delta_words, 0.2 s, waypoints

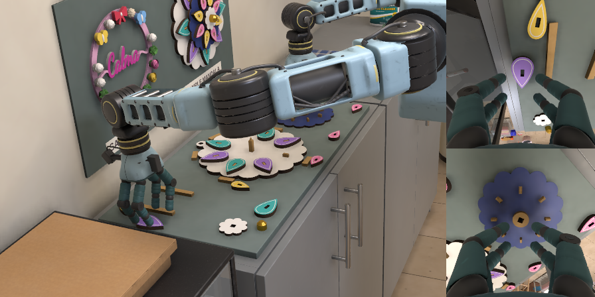R 148 689 1639, 2 100 -9, 99 0 15, 33, tips 19 -25 131, 19 25 131, -19 24 131, -19 -25 131. L -201 694 1167, 10 99 -7, 56 0 83, 45, tips 19 31 131, 19 -31 131, -19 -31 131, -19 30 131. Base. Camera 747, -4 44 90, 100 9 0

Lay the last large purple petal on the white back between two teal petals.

R right 0 open 1t500500501i500500500m500500500 L right 1 away 1 tipaway 0 close 1t500501500i500500500m500500500r500500500 B500500500
